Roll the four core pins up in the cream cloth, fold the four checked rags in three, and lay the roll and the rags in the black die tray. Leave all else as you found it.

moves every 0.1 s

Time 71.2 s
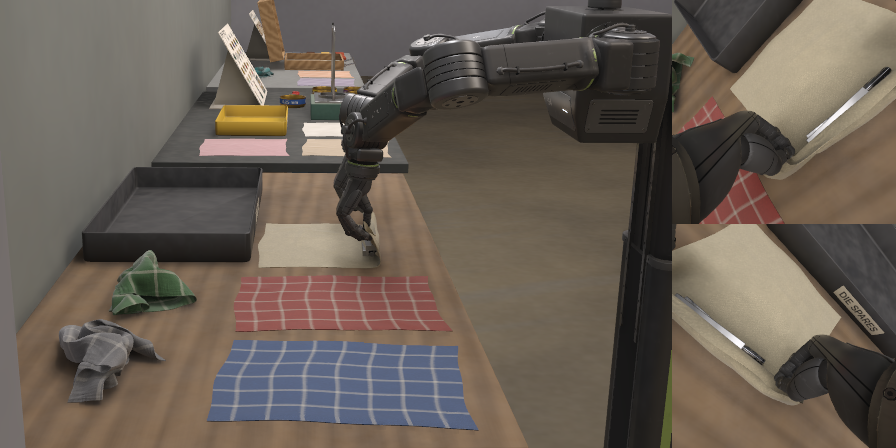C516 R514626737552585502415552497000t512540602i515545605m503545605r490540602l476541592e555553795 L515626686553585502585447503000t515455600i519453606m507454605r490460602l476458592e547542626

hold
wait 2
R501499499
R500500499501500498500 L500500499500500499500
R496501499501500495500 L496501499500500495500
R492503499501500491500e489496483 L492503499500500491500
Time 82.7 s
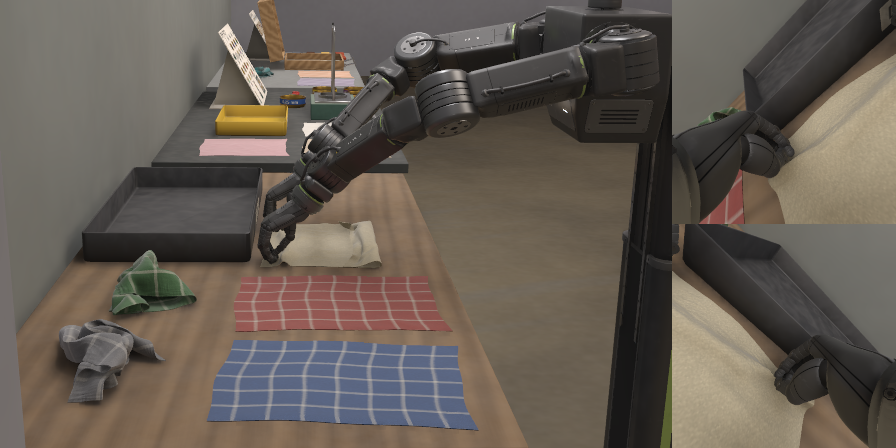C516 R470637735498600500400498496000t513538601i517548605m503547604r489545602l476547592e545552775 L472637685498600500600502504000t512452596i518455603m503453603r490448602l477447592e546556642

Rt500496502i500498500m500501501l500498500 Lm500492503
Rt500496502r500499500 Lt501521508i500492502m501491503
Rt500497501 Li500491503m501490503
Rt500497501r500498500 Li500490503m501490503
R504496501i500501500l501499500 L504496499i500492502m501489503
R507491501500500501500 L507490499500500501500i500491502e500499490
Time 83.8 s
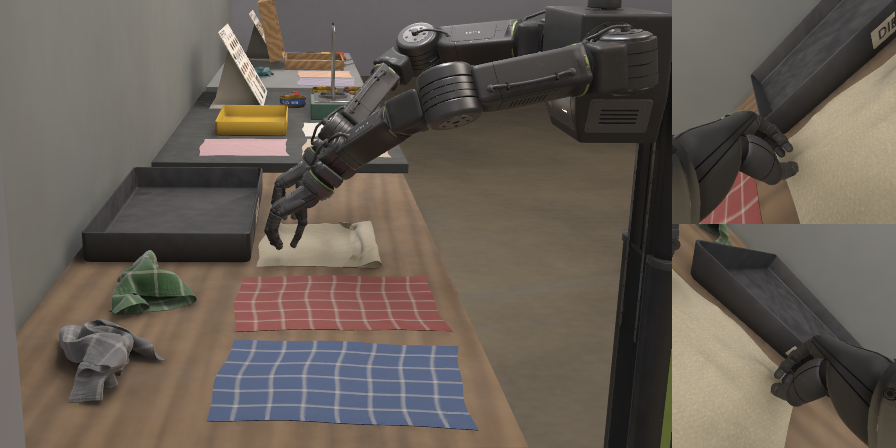C516 R475629736496600500400496497007t513529604i517549606m503549605r489546602l477546592e546546782 L477629685495600500600505504014t513473604i518447606m503446606r490447602l477446592e546551634

R522476501500500503500t500497500r500507500l500507500 L522476500500500502500e501484483
R523477500l500505500 L523477500500500503500e502485483
R524478500500500503500l500503500 L524478501500500503500e503485484
R524479500 L524480501
R524482501500500502500 L524482500500500502500
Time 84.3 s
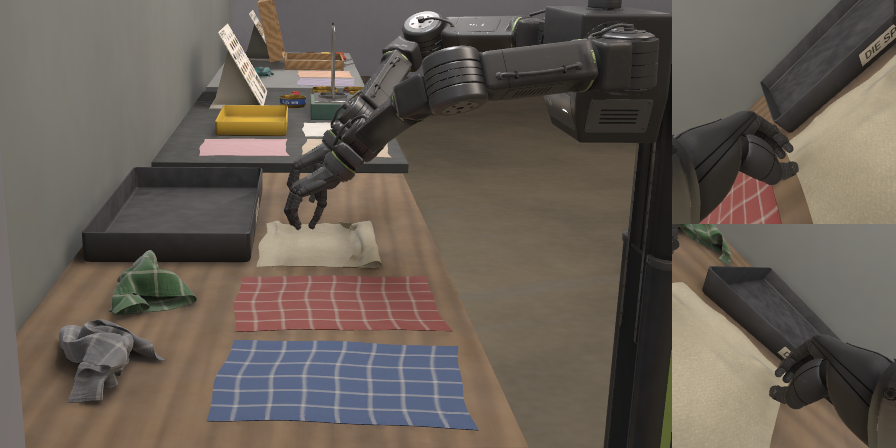C516 R484620736491600500400491497012t513527604i517552606m503552605r489553602l477554592e550541791 L486620685491600500600509504013t513473604i518448606m503447606r490447602l477446592e547544626

R522485501500500502500 L522485500500500502500
R519488500 L520488500
R514492500500500501500 L514491500500500501500
L508495500
R503498500
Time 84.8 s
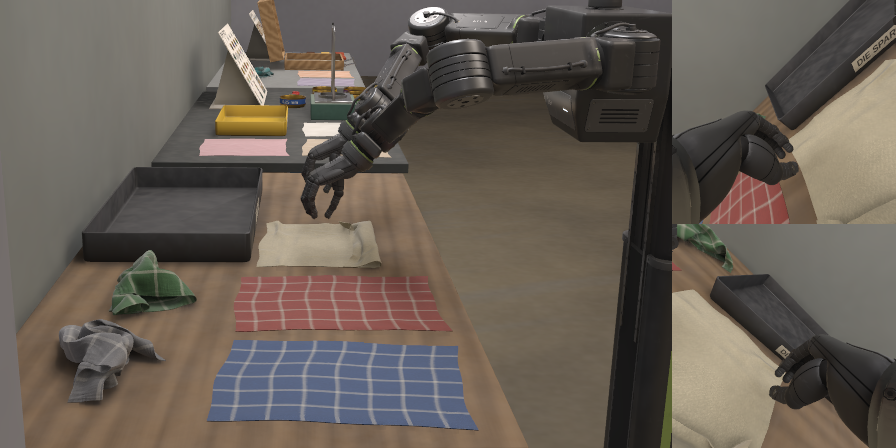C516 R491615736489599500401489497012t513527604i517552606m503552605r489553602l477554592e553539795 L493615685489599500599511504013t513473604i518448606m503447606r490447602l477446592e548541622

hold
hold
hold
hold
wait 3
R493504499t500502500i500498499m500499500r500497500l500497500 L493504499t500499500i500502500m500502500r500503500l500503500
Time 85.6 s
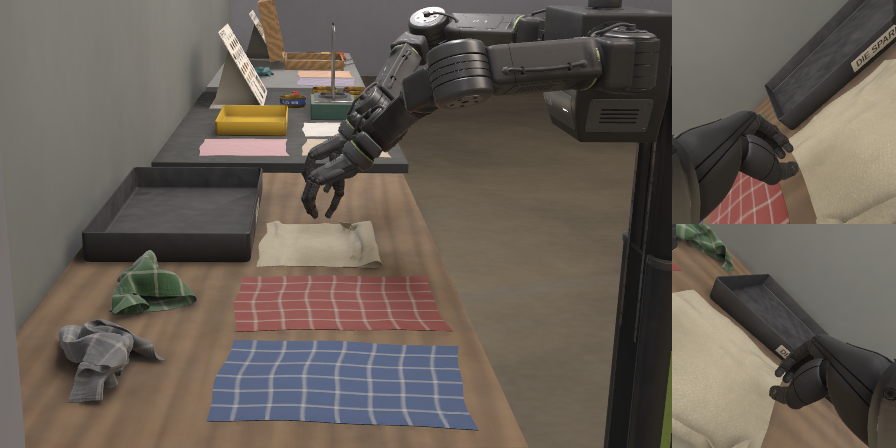C516 R491615736489599500401489497012t513527604i517551606m503552605r489553602l477554592e553539796 L493615685489599500599511504013t513473604i518448606m503448606r490447602l477446592e548541622

R485509498500500499500t500503499i500497499 L485509499500500498500t500496499i499504499m500502499
R477516498500500497500t500502499i500499499m500501500r500498500l500499500e487506479 L476515499500500497500t500497499i499502499m500501499r500502500l500501500e495507517
R472520498500499496500t500498500i500502500m500502500r500502500l500503500 L471519499500500497500t500501500i500498500m500498500r500498500l500497500e495511520
R470524498500499496500t500491501i500509501m500507501r500509500l500509500 L469524499500500497500t500509500i500491500m500492500r500491500l500491500
R470526498500500497500t500495501i500505501m500503500r500505500l500505500 L469527498500500497500t500505501i500495501m500497501r500496500l500496500
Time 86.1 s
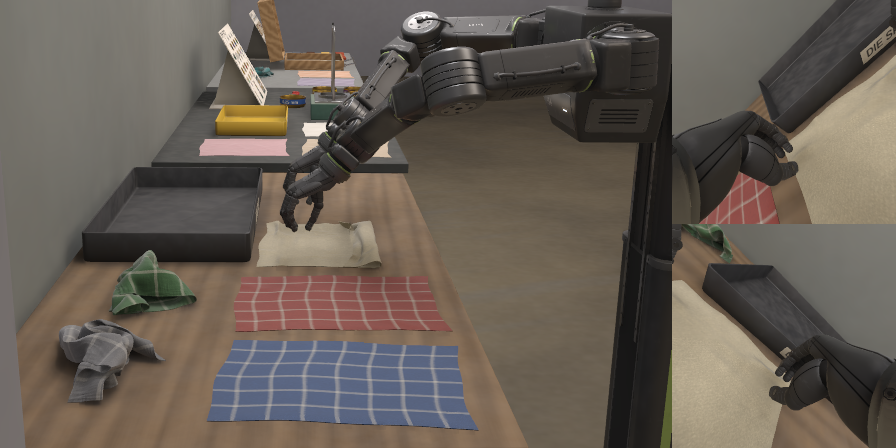C516 R480623736494600500400494496018t513524604i517554605m503555605r489555602l477557592e549541788 L482623685494600500600506504017t513475604i518446605m503445605r489445602l476443592e547545628

R473527498500500497500t500492500i500508500m500507500r500508500l500507500 L472528498500500497500t500508500i500492500m500493500r500492500l500493500
R476528499 L475529498500500497500t500506500l500495500
R480526499501500498500l500504500 L480527498t500505500
R485523499 L485524499500500499500
R491515499 L492516499
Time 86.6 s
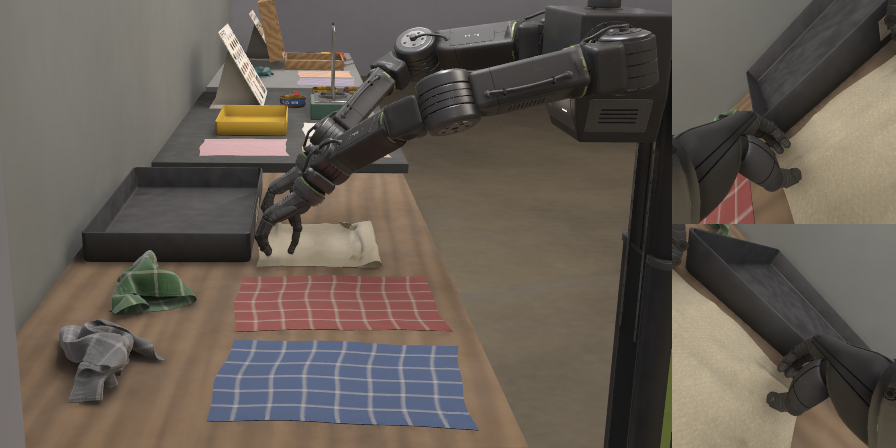C516 R471635735498600500400498496029t513519604i518560605m503561605r489561602l477563592e545549777 L472634685498600500600502504029t513482604i518440605m503440605r489439602l476438592e546555639

R497508499500500500500 L497508499
hold
hold
hold
hold
R502500500 L501501499
